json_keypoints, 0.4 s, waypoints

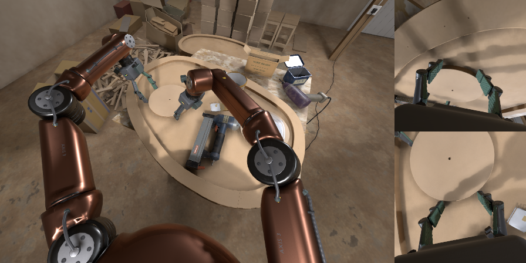R 732 297 38, 12 34 -93, 94 -34 0, 97. L 761 529 38, 4 -36 -93, 100 10 0, 98. Camera 315 30 644, 47 22 -85, 43 -90 0
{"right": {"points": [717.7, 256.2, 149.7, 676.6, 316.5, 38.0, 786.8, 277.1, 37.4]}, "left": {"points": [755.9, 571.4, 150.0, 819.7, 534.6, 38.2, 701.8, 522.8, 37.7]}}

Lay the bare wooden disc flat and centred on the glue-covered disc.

{"right": {"points": [718.6, 272.1, 149.9, 679.1, 334.1, 38.7, 788.1, 294.2, 38.3]}, "left": {"points": [754.1, 552.6, 150.0, 816.4, 512.9, 39.1, 701.3, 502.4, 38.5]}}
